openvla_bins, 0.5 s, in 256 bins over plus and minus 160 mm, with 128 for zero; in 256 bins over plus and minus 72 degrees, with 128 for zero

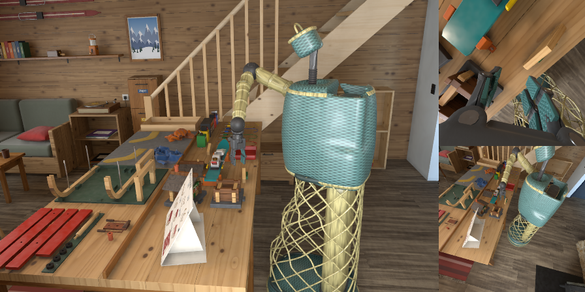R 114 91 2170, 3 95 32, 94 -14 31, 51. Base. Camera 951, -4 -95 -32

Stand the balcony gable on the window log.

157 118 211 129 163 140 117 128 128 128
